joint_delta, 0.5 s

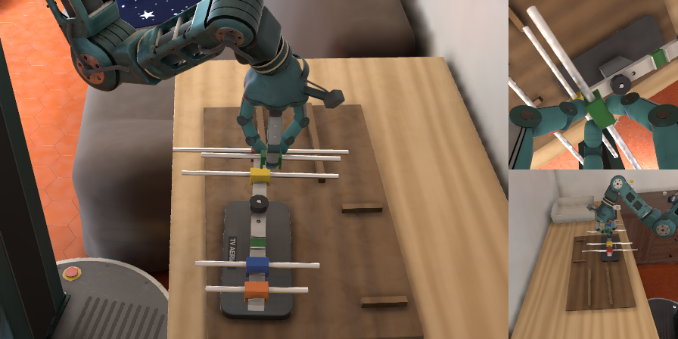R joints 19 18 112 28 -104 131, 475 -100 188, 0 -13 -99, -75 -65 9, 18, tips 0 -15 151, 20 11 153, -12 7 151. Torso joints 813. Camera 596 -924 916, -13 72 -68, 98 20 2

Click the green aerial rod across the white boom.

R646547354560534359485t500505498i487493495m508496495
